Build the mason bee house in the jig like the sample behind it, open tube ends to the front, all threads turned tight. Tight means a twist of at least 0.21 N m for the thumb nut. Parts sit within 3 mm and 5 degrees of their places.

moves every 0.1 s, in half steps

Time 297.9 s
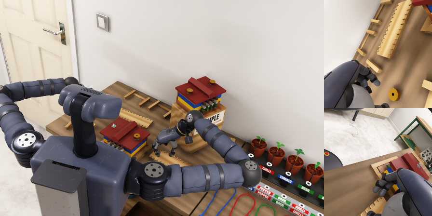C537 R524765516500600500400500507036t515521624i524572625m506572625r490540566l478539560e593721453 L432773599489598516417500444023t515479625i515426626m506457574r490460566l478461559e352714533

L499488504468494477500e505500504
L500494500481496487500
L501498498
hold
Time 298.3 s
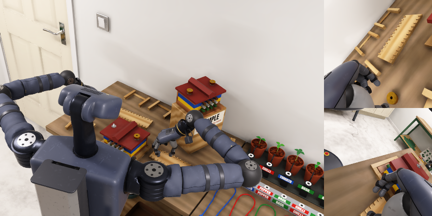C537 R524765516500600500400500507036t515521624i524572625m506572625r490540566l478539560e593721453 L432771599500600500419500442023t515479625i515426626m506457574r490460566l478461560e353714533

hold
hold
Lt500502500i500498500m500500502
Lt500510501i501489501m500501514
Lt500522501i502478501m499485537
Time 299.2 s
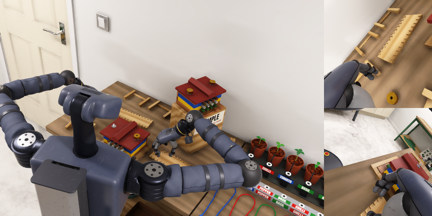C537 R524765516500600500400500507036t515521624i524572625m506572625r490540566l478539560e593721453 L432771599500600500419500442096t515511623i522396624m505401626r490460566l478461560e353714533

hold
Li501499500
hold
hold
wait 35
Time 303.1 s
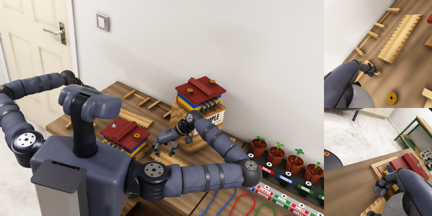C537 R524765516500600500400500507036t515521624i524572625m506572625r490540566l478539560e593721453 L432771599500600500419500442096t516512623i524394624m506394625r490460566l478461560e353714533

R488492504500492500500 Lt499494501i500505501m500503500
R474486512500482500500e492490540 Lt499484501i500514501m500511500
R461482520500472500500e485486565 Lt500484501i500515501m500512500
R453480523500466500500 Lt500487500i500512500m500512500
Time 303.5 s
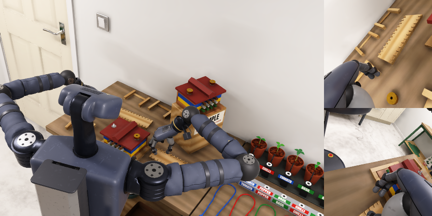C537 R520762518500600500400500495036t515521624i524572625m506572625r490540566l478539560e592719461 L432771599500600500419500442079t515499624i524407625m506403625r490460566l478461560e353714533

R448480526500464500500 Lt500487500i500512500m500512500
R449480528500464500500 L500500500t500485500i500512500m500512500
R450478531500464500500 L500506500t500492500i500512500m500512500
R451476535500464500500 L500512500t500496500i500505500m500511500
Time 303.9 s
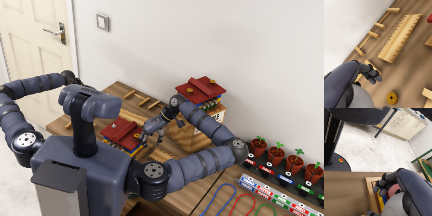C537 R509758524500600500405500468036t515521624i524572625m506572625r490540566l478539560e584718479 L432771599500600500419500442049t515484624i524421625m506418625r490460566l478461560e353714533

R449474539500464500500 L500520500t500498500i500504500m500505500
R451474540500464500500e441484580 L500524500m500504500
R452476542500464500500e440480571 L499526497t500499500m500501500
R457482542500466500500 L501524498t500494499i500504499m500504499r500500499l501500499
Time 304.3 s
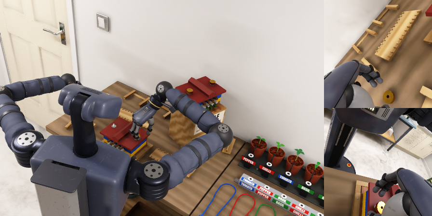C537 R498752533500600500417500444036t515521624i524572625m506572625r490540566l478539560e572715496 L432776599500600500419500442042t515482624i524425625m506425625r490460566l478461560e353716534

R467498531500474500500 L500524500t500498500i500502500m500501500r500500501l501500500
R480510518502484501500 L500524500502500501500t500494499i500504499m500503499r500499499l500500499
R493510508 L501522498t500502500i500498500m500499500r500500501l500500501
R499504502 L503520499
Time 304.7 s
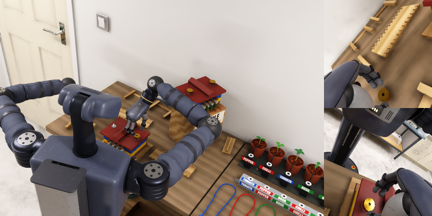C537 R493753537500600500425500433036t515521624i524572625m506572625r490540566l478539560e565715503 L432781599499600501419500442035t515478624i524428625m506427625r490460565l479461559e353718534

L500518500t500503501
L498512499
L500506500
hold
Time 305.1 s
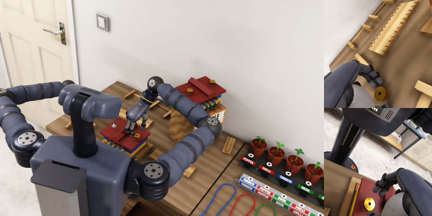C537 R493753537500600500425500434036t515521624i524572625m506572625r490540566l478539560e565715503 L432784599499600501419500442040t515481625i524425625m506426625r490460566l479461560e353719534

hold
Lt500495500i500503501m500503501
Lt500494500i500504501m500504501
Lt500494500i500504500m500505500
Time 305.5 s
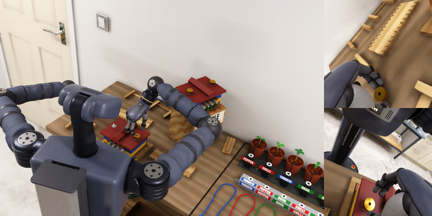C537 R493753537500600500425500434036t515521624i524572625m506572625r490540566l478539560e565715503 L432784599499600501419500442033t515476625i524428626m506429626r490460566l479461560e353719534

Lt500495500i500506500m500506500
Lt500495500i500506500m500506500
Lt500495500i500506500m500505500
Lt500495500i500506500m500506500
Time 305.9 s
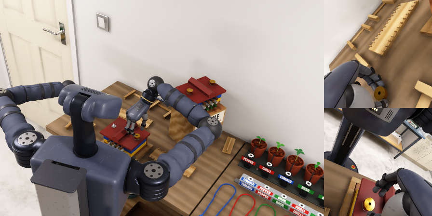C537 R493753537500600500425500434036t515521624i524572625m506572625r490540566l478539560e565715503 L432784599499600501419500442023t515472625i524434626m506435626r490460566l479461560e353719534

Lt500499499i500502499m500501499
Lt500494498i499504499m500503499r500500499l500500499
Lt501487496i499505498m500504498r500500497l500500497
L501498498t502484496i499507498m500506498l501500497
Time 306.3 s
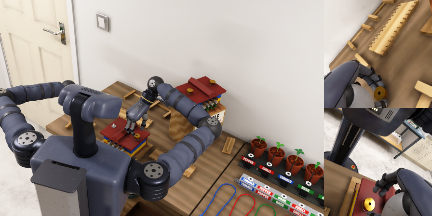C537 R493753537500600500425500434036t515521624i524572625m506572625r490540566l478539560e565715503 L432784599499600501419500442021t515471624i524435626m506436625r490460564l479461558e353719534

L509488488500496500500r500500497
L520476475500494500500i499508498m499507497r500500497l501499497
L533462457500492500500r500500497
L546452440500488500500r500500497e501468498
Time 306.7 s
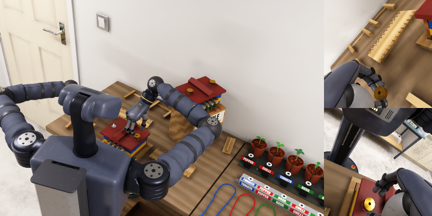C537 R493753537500600500425500434036t515521624i524572625m506572625r490540566l478539560e565715503 L437778592499600501422500437020t515470624i524435626m506436625r490460561l479460555e353717534

L555446431500486500500m500506498r500500497l500500498e508466503
L559442428498484499500e511464504
L557442427498484499500t501486496r500499497l500500498
L557440427498484499500
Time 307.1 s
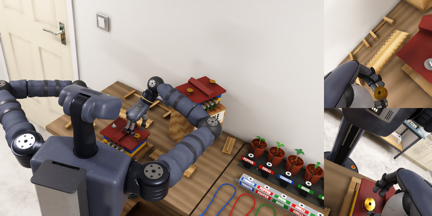C537 R493753537500600500425500434036t515521624i524572625m506572625r490540566l478539560e565716503 L450766577500600500430500429020t515470624i524435626m506436625r491460558l479460553e355709535

L556438429498486499500
L555438431498486499500i499509498r499499499l500499499
L552444434500486500500
L547452441500486500500
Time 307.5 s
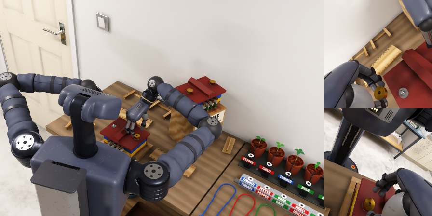C537 R493753537500600500425500434036t515521624i524572625m506572625r490540566l478539560e565715503 L461754562500600501438500422019t515470624i524435626m506436625r490459557l478459552e363702538

L536472454498490499500r500498499l500499499e543466511
L524490470498494499500
L512498485
hold
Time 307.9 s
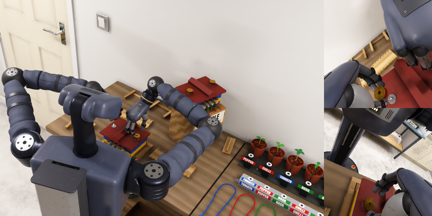C537 R493753537500600500425500434036t515521624i524572625m506572625r490540566l478539560e565715503 L466751557500600500441500419019t515470624i524435626m506436625r490457556l478458551e369697540

hold
hold
L498500499
L497504497501500498500
L495506496500500496500
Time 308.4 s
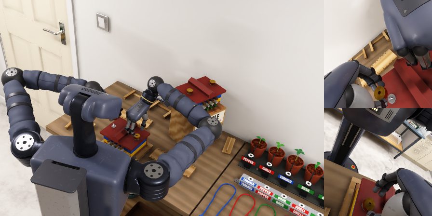C537 R493753537500600500425500434036t515521624i524572625m506572625r490540566l478539560e565715503 L465752557501600500441500419019t515470624i524435626m506436625r490457556l478458551e369697540

L495508496
L497510497501500498500
L500510500
L500510500
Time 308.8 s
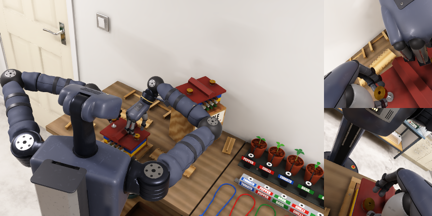C537 R493753537500600500425500434036t515521624i524572625m506572625r490540566l478539560e565715503 L465754556503600500441502419019t515470624i524435626m506436625r490457556l478458551e368699540

L500510500
L500510500t503486496i498509497
L500510500
L500512500
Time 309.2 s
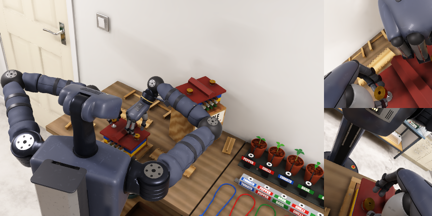C537 R493753537500600500425500434036t515521624i524572625m506572625r490540566l478539560e565715503 L465756556502600500441502419019t516470624i524435626m506436625r490457556l478458551e368700540

L500510500
L500510500
L501510498
L501510498
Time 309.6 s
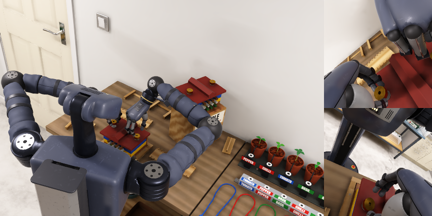C537 R493753537500600500425500434036t515521624i524572625m506572625r490540566l478539560e565715503 L465758556502600500441502419019t516470624i524435626m506436625r490457556l478458551e368701540

L500510500
L500510500
hold
hold
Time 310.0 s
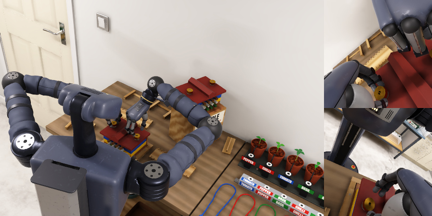C537 R493753537500600500425500434036t515521624i524572625m506572625r490540566l478539560e565715503 L465760556502600500441502419019t516470624i524435626m506436625r490457556l478458551e368702541

hold
R498514499t500501500m500499500 L502500501499500502500
R496528499t500506500i500498500m500497500r500500498l500500499 L503500503500500506500
R496534499t500501500i499500500m500499500r500500499l501500500 Lt501486496m500505498
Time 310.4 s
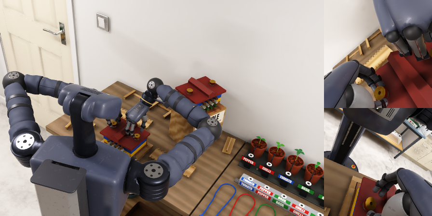C537 R493756537500600500425500434034t515522624i524572625m506571625r490540566l478539560e565717503 L465760556500600500441500419020t516470624i524435626m506437625r490457556l478458551e369702541

R498528499t500506499i500497500m500497499r500500499l501500499
R500518500t500499500i500499500m501500500r500500501l500500501
Rm500500501
R501500498t500498501m500501501
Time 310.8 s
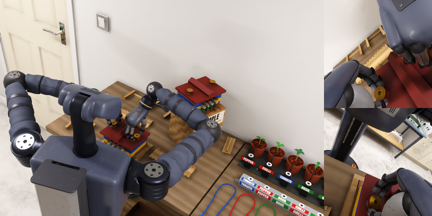C537 R493760537500600500425500434030t515524624i524570625m507570625r490540566l478539560e565719503 L465760557500600500441500419020t516471624i524436625m506437625r490457556l478458551e370702541

hold
Rt500503500i500497500m500495499 L500498500500502500500
Rt500512500i500489500m500488499 L500498500500512500500t501487496m500503499
Ri500489500m500489500 L500498500500526500500i499508498e482496491
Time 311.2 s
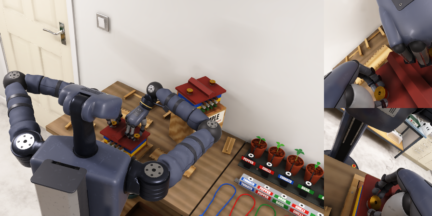C537 R493760537500600500425500434025t515526624i524566625m506565625r490540566l478539560e565719503 L465760557500600500438500422020t516471624i524436625m506437625r490457556l478458551e369702541

Rt500503499i500501500m500501500r500500499l501500499 L500498500500548500500e473494486
Rt501507497i499503499m500501498r500500497l501500497 L500498500500570500500t500488497
Rt501511496i499501498m500499497 L500498500498580499500
Rt501510497r500500497l501500497 L500498500499580497500
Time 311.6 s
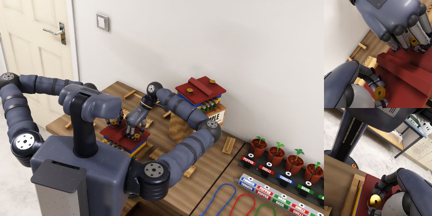C537 R493760537500600500425500434022t515529624i523566625m506565625r490540564l479539558e565719503 L465760557499600499410499457020t515471624i524436626m506437625r490457556l478458551e364703539

Rt500510498i500495499m500494499r500500497l501500497 L500498500501578498500e500520504
R498498499498504499500 L500500500502582501500
R498498499498514499500r500500497l500500498 L501500498502586501500
R500500500500526500500r500501497l500500498e517492483 L500500500500590500500e540538525
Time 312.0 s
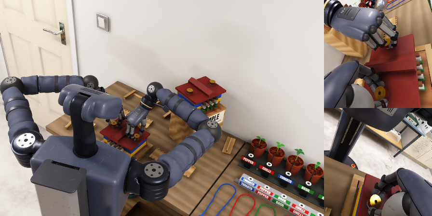C537 R493760537500600499422500437021t515528624i524565625m507564625r490540561l479539555e565719502 L465760557500600500401499515020t515471624i524436626m506437625r490457556l478458551e366710541

R500500500503558499500t501511497m499496498l500500498 L498500499500598500500
R500500500501590498500r500501497l500501498 L499500497500606500500e579524534
R501500498500606500500 L501500498499610502500
R501500498502608501500 L501500498499610502500e601508527
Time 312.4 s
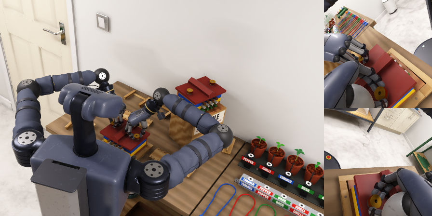C537 R493760537501600500401501490020t515529624i524565625m506563624r490541557l479540552e575716492 L465760557500600500438500578020t515471624i524435626m506436625r490457556l478458551e381715548

R498498499502600501500r500501499l500501499e536454443 L499500497500600500500
R498498499501588503500 L499498497500590500500e581498511
R498498499499582502500 L499498497501572503500t500493498i499504498m500502499
R498498499499580502500r499501499l500501499 L498500499501544503500t500498500i500501500m501500500
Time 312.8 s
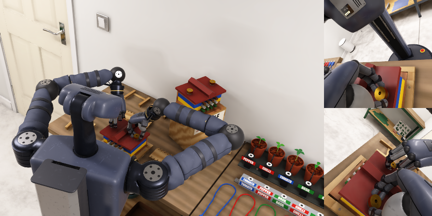C537 R493760537501600500416501554020t514529624i524565625m506563624r490542556l478541551e581706483 L465760557500600499498501600020t515471625i524436626m506437625r490457556l478458551e398716551

R498498499500580500500e493480502 L498498499502522501500t500501500i500499500m500498500
R498500499501584498500e487514523 L498498499502504501500t500502500i500497500m500497500
R497500501500592500500e475528544 L500498500501488503500t500503500i500496500m499496500
R497500501500600500500 L500500500501464503500t500504500i500495500m500496500r500501501l500501501e473496499
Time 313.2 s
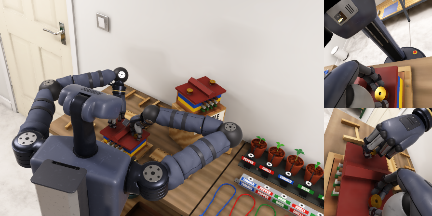C537 R493760537500600499463501593020t514530624i524565625m506564624r490542556l478542551e578707486 L465760557500600500503500600026t515474625i524433626m506434625r490457556l478458551e399716551

R497498501500608500500 L500502500500430500500t500503500i500497500m500497500r500501502l500500503
R497498501501596498500t502506498i499497499m500498499 L496500500501402498500r500502506l500501504e409494488
R497498501501562498500t500501500i500499500m500499500 L496500500501392498500m500499500r500501504l501502506
Rt500499500i500501500m500501500 L498498499500390500500r500502504
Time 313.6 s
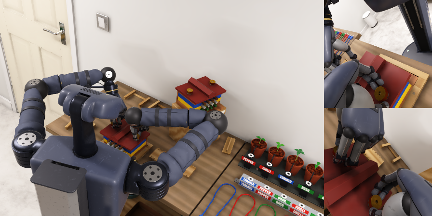C537 R493760537499600500525500597021t513529624i524565625m506564625r490542556l478542551e567704499 L465760557499600500444500583031t515477625i524430626m506431625r490459561l478459555e383715548

R500500500499494497500t501498500i500503500m500503500 L503498499500390500500r500502503l500501502e409478469
R500500500499470497500t501497500i500504500m500503500 L503498499501392498500r500501503l500500502
R500500500498442499500i500503500 L501498498501402498500e437458468
R503500499498424499500t500499500i500501500 L499500497501412498500r500500502e455448471
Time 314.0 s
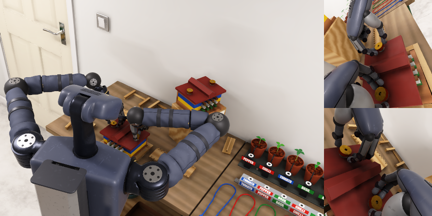C537 R492760537501600500505500600027t514526624i524568625m506567625r490542556l478542551e571705495 L465760557499600500402499520032t515477625i524430626m506430625r490461564l478460559e367709542

R504502500500420500500t501499500m500502500r500500503l501498504 L501500498501420498500r500500502
R503502499499422502500t501499500i500501500r500499503l500499503e543514448 L501500498500424500500r500499501l501501501
R500500500499426502500r500498507l501498506 L500498500500426500500r500499501
R500498500499426502500m501501500r500500504l500499503 L500500500500424500500e511478500
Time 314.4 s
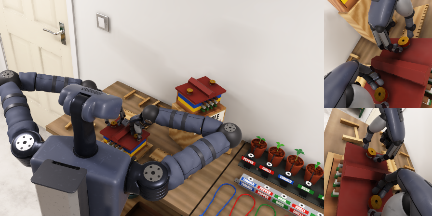C537 R493760537501600500450501586029t514525624i524569625m506569625r490541560l478540554e579708485 L465760557499600500407499464032t515477625i524430626m506430625r490460566l479461560e364698538

R500500500499422502500r500500503l500500503 L500500500500420500500e520512514
R501500503500418500500r500500502l500500502 L502500501501422498500t500495500i500505500m500504500e528534523
R501500503500416500500r500500502e497540514 L501498503501446498500t500488500i500512500m500511500
R500500500500416500500r500500502e488568527 L501500503500472500500t500494499i499503500m500502500r500500499l500500499e519510511
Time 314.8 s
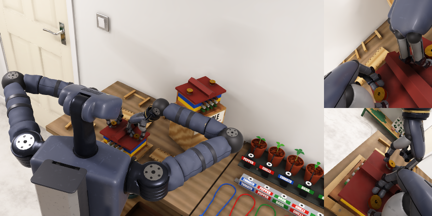C537 R493760537501600499410501544030t514524624i524570625m507570625r490541564l478540558e581713484 L465760556500600500436500423024t515473625i524434626m506434625r490460566l479461560e369702541

R500502500500410500500r500500502l501500501 L499500502500494500500t500499500i500505500m500504500r499500500
R500502500500400500500 L500500500500512500500t500493498i499503499m500502499
R497500501499398502500 L499500502500534500500t501489498i499506499m500505499r500500499l500500499e480500491
R498500499499406502500r500499501l500499501 L500500500499558502500t501484496i499507498m500506498r500500497l501500497
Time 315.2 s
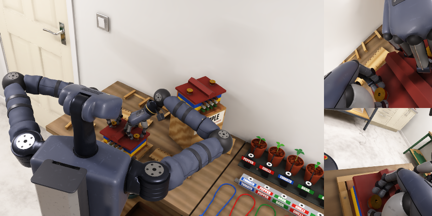C537 R493760537500600499403500476030t514524624i524570625m507570625r490541565l479540559e573723495 L465760557500600500431500428021t515473625i524437626m506437625r490460566l479461559e367703540

R498500499500414500500t501500500m500499500 L500500500500574500500t501484496e471508487
R500500500501438498500t501509500i499492500m500491500 L500500500498580499500r500500497
R500500500500468500500t500511500i499490500m500489500 L500500500498580499500t500487496r500500497l501500497
R503500499500488500500t500505500i500492500m500493500 L502500501500580500500t500488497m500504498
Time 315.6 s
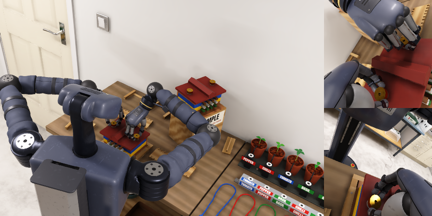C537 R493760537500600500424500436022t515528625i524565625m507564625r490540566l478539560e565724503 L465760557499600499403499476020t516472625i524437626m506437625r490460562l479461556e363706539

R503500499500502500500t500502499i500503500m500502499r500500499l501501499 L500500500501584498500t500487497m500505498r500500497
R502502501501516498500t501507497i499502499m499501498r500500497l501501498 L500500500501590498500t500485496r500499497l500500498
R502502501501542498500t501511497i499501499m499499498l501501497 L500500500500596500500
R500500500500576500500t501509498i499498499r500500497e552490451 L502500501502604501500i498508497r500499498l500499498
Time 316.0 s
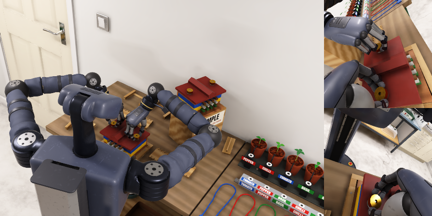C537 R493760537501600500416501446021t515529624i523566625m506565624r490540564l479540558e567724501 L465760557500600500408500539020t516472625i524436626m506437625r490460558l479461553e370714544

R501498498502602501500t501510498i500494499m500495499r500500497l501500498 L503500499500610500500r500499498
R500498496502610501500t503509498r500500497l501500498 L501500498500612500500e598510530
R500498496501606503500r500500497l500500498e549478437 L501500498501606503500
R497498497501598503500t504510498i499495499r500500497l500500498 L501500498501598503500i499509498r500499499l500499499e593496515
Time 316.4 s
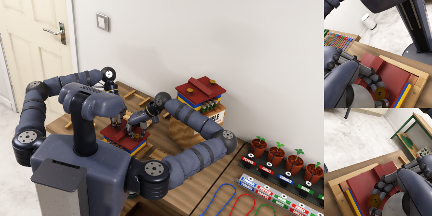C537 R493760538501600500402501518019t513530624i524565625m506563624r490540561l479540555e579719488 L465760557501600500463501593020t516471625i523436626m506437625r490459557l479460552e389718550

R497498497500592500500i499495499m500496499l500500498 L499498497501588503500t499490497i499506498m500504498l500499500
R497498497500588500500t505511498r500501497l500501498 L498500499501558503500t500496500i500502500m500501500
R495500496502588501500t505511497l500501498e503506499 L498500499501530503500t500501500i500499500m500499500r500501500l500501501
R494498498502570501500e496526511 L498498499502512501500t500502500i500497500m500497500e513492500
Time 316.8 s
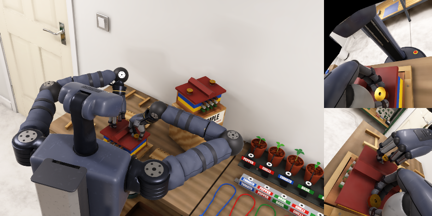C537 R493760537501600499433501575019t513530624i524565625m506562625r490541557l478541552e581715484 L466760557500600499507500600022t516473625i524436626m506437625r490458556l478459552e400718551

R496498500501536503500 Lt500503500i500496500m500496500
Rr500501499l500501499 Lt500503500i500495500m500495500
R494498498 Lm500495500r500501502l501501502
Lt499501499m500497500r500500505l501501505
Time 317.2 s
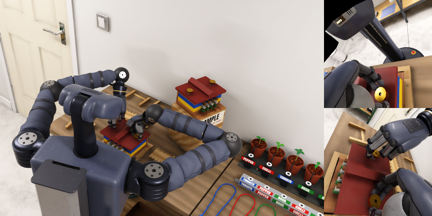C537 R493760537500600500446500584019t514529624i524564625m506562625r490541556l478542551e581718485 L466760557500600500508500600030t516476625i524431626m506431625r490460557l478460552e400717551

Rt505512497r500502499 Lr500500505
Lr500500503
L496500499r499499504l500500502
Ll500500502
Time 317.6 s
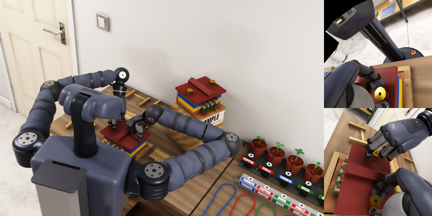C537 R493760537500600500446500584019t514529624i524564625m506562625r490543556l478542551e581718485 L465760557500600500508500600031t515476624i524430626m506430625r490460562l479461557e400717551

Lr500500502
Rt506512497 Lr500500502l500500502
hold
R494498498500506500500 Lr500500501
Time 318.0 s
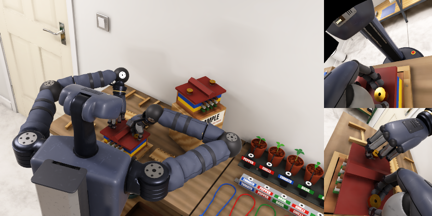C537 R493760537500600500446500584019t514529624i524564625m506562625r490543556l478542551e581718485 L465760557500600500508500600031t515476624i524430626m506430625r490459565l478461559e400717551

R494500498500540500500e483506524
R494500498501578498500
R494498500500600500500
R494498500500606500500t505510498m500497499
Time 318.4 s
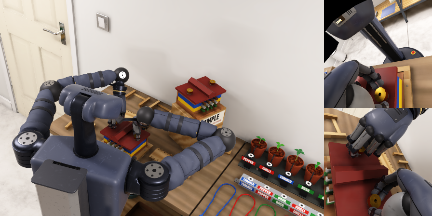C537 R494760537500600499491501600019t515529624i524565625m506562625r490543556l478542551e575718493 L465760557500600500508500600031t515476624i524430626m506430625r490459566l478461560e400717551

R494498500503578499500t502504499i500498499m500499499
R493498502503542499500t500499500i500501500m500501500
R493498502501516498500t501498500i500502500m500502500
R496498500t501498500i500504500m500503500
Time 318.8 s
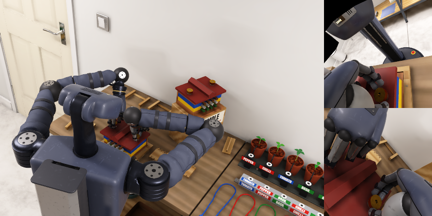C537 R493760537500600500529500596023t514527624i524565625m506564625r490543556l478542551e566717502 L465760557500600500508500600031t515476624i524430626m506430625r490459566l478461560e400717551

Rt501497500i500505500m500504500
Ri500503500
R500500500
Rm500502500r500499502l500500503
